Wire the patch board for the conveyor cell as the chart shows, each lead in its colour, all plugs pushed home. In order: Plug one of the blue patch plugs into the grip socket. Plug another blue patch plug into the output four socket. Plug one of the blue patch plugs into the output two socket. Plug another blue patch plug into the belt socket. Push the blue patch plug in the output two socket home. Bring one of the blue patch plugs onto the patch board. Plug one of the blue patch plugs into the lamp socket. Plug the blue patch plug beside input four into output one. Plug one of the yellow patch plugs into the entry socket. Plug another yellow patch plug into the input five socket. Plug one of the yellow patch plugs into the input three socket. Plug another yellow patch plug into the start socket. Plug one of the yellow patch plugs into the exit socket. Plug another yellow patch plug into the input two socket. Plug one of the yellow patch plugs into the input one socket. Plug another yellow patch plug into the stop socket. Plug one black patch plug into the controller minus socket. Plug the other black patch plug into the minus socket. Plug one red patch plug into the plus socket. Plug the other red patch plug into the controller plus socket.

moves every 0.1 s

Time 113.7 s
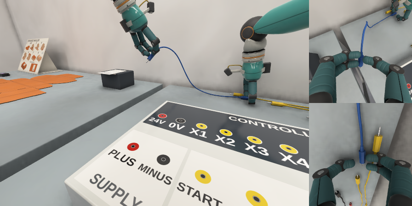C523 R587549362525597504545485588022t500480629i512519630m488519630e595474291 L496508370546584529553500415005t500513631i512492632m488489631e421452295 E500523

hold
R497501501
R494501503
R489501505t500498501
R487501507
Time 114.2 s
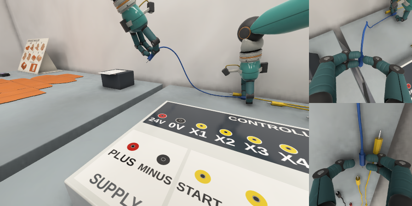C523 R585549363525597504545485588022t500480629i512519630m488519630e592474292 L496507370546584529553500415005t500513631i512492632m488489631e421452296 E500523

R492501507
R499501506
Rt500499501
Rt500500501
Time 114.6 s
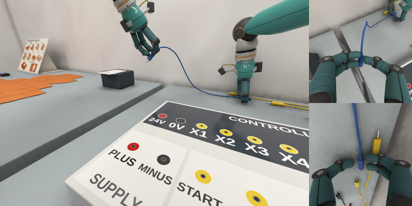C523 R583549365525597504545485588024t500478630i512519630m488519630e589475293 L496507370546584529553500415005t500513631i512492632m488489631e421452296 E500523

hold
hold
Rt500506500i500495500m500495500
R500501500
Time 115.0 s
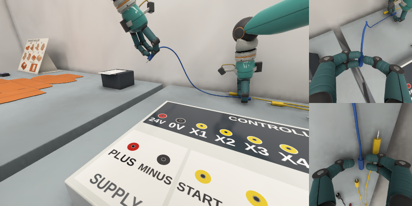C523 R583549365525597504545485588022t500479630i512518630m488519630e589475293 L496507370546584529553500415005t500513631i512492632m488489631e421452296 E500523

Rm500495500
R500501499t500503499i500495500m500495500
Rt500503499m500495500 Lm500518487
R500501500t500503500i500496501m500495500
